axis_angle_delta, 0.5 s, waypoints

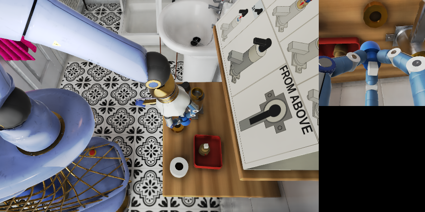R 500 -158 925, 31 -5 -95, 79 56 23, 19, tips 0 -16 146, 15 8 146, -16 9 146. Camera 335 -405 1486, 18 47 -86, 92 -39 -3

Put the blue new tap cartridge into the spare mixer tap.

position: 5.5 4.3 3.3; rotation: 0.25 -0.14 -0.96 48.1; gripper: 0.3; thumb: 0.0 1.0 -0.5; index: -1.1 -0.6 -0.6; middle: 1.3 -0.8 -0.6
